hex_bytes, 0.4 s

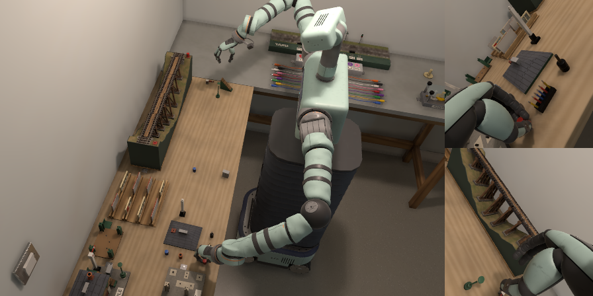R 89 1161 1503, 0 100 0, -100 0 -9, 33, tips 12 17 105, 18 62 106, 3 63 105. L 33 1374 629, 0 100 0, 91 0 -42, 4, tips 13 -32 103, 18 -45 104, 3 -51 105. Base. Camera 1394, 5 76 64, 100 -7 0

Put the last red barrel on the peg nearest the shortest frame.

80080080080080080095B8008008008008008008008008008615FB5DE800800800FFF7FE80C807800800800807811803800800800
